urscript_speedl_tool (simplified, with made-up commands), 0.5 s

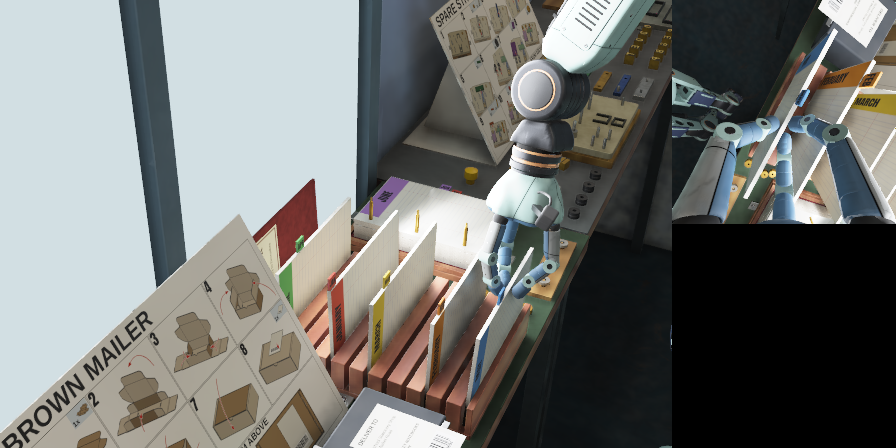R 221 739 958, -16 94 -31, -89 0 46, 13, tips 0 -15 146, 12 7 146, -13 7 147. Base. Camera 894, 0 56 83, 100 0 0

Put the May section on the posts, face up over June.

speedl(in_tool([-0.003, 0.000, 0.011, 0.00, 0.00, 0.00]), a=5)
rq_move(248)
set_thumb([0.000, -0.001, 0.000])
set_index([-0.002, -0.003, 0.002])
set_middle([0.010, -0.006, 0.001])
set_base([0.000, 0.000, 0.000])
